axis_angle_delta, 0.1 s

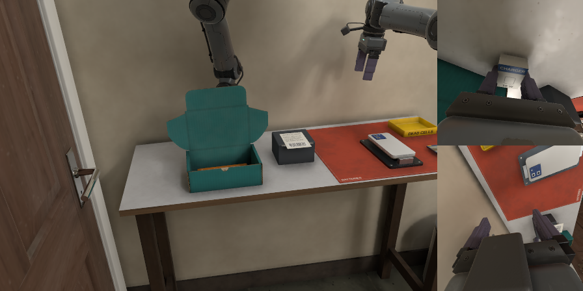R 513 -94 241, 4 12 -99, -100 -4 -5, 94. L 353 328 21, -28 -21 -94, 59 -81 0, 47. Base. Camera -739 235 565, 89 14 -43, 12 -99 -7

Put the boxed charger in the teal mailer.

right position: 0.0 0.0 0.0
left position: 0.3 0.3 4.2; rotation: 0.27 -0.04 0.96 3.0; gripper: 4.4
base: 0.0 0.0 0.0
